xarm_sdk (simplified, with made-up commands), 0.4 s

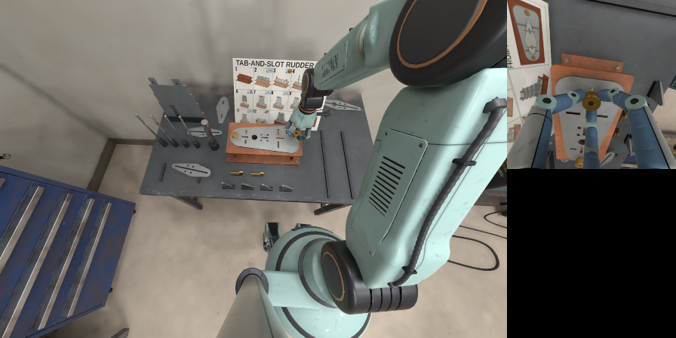R 436 56 900, 0 1 -100, -93 37 1, 22, tips 0 -19 146, 16 10 146, -17 10 146. Base. Camera 29 213 1500, 37 2 -93, 5 -100 0
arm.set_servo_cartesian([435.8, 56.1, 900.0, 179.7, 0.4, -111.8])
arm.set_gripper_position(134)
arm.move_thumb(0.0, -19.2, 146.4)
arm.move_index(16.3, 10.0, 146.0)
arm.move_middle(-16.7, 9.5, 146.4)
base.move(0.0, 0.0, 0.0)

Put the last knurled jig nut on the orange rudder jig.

arm.set_servo_cartesian([437.0, 56.7, 889.6, 179.7, 0.4, -111.8])
arm.set_gripper_position(47)
arm.move_thumb(0.0, -10.6, 142.7)
arm.move_index(5.9, 4.4, 141.1)
arm.move_middle(-6.2, 1.9, 141.2)
base.move(0.0, -0.1, 0.0)
